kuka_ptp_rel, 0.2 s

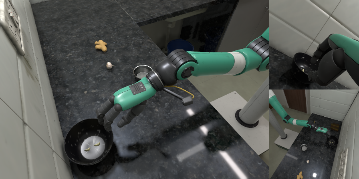R joints 4 16 92 4 -41 -4, 821 -20 118, 51 -1 -86, 86 -2 51, 27, tips 22 35 152, 30 80 154, 6 83 154. Camera 874 255 615, -26 -58 -77, -90 44 -2

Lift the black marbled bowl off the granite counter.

PTP_REL {A1 0.03, A2 0.08, A3 -0.47, A4 -0.96, A5 0.56, A6 0.57}
GRIP(32.0)
